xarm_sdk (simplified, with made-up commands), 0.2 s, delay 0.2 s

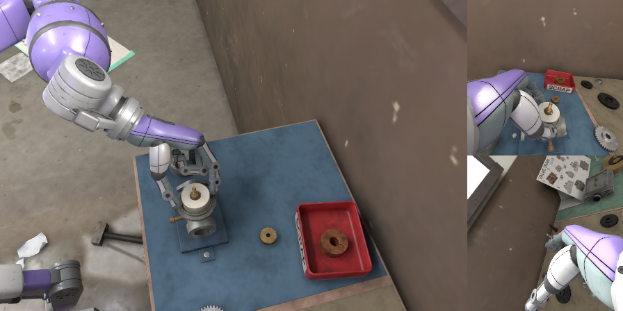R 467 -353 270, 88 37 -29, 26 -90 -36, 96, tips 15 -12 123, 21 106 124, 4 106 125, -13 107 122. L 492 -10 97, 8 -67 -74, -99 -13 0, 29, tips 14 -17 124, 15 -76 125, 6 -45 63, -11 -43 56. Camera 470 -280 611, 16 52 -84, 96 -28 1
right.set_servo_cartesian([467.2, -352.6, 270.2, -129.0, -62.2, -31.5])
right.set_gripper_position(850)
right.move_thumb(14.9, -12.0, 123.1)
right.move_index(21.1, 105.7, 124.2)
right.move_middle(3.9, 106.3, 125.3)
right.move_ring(-12.6, 106.7, 121.6)
left.set_servo_cartesian([491.7, -9.5, 96.8, 179.8, -42.6, -82.6])
left.set_gripper_position(253)
left.move_thumb(14.5, -16.8, 124.1)
left.move_index(14.7, -75.7, 125.4)
left.move_middle(6.3, -45.1, 63.0)
left.move_ring(-10.8, -42.7, 55.8)

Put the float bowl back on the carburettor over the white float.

left.set_servo_cartesian([490.0, 2.4, 106.9, 179.8, -42.7, -82.6])
left.set_gripper_position(345)
left.move_thumb(14.5, -9.6, 124.1)
left.move_index(14.8, -83.1, 125.4)
left.move_middle(6.3, -44.3, 72.4)
left.move_ring(-10.5, -40.4, 64.2)
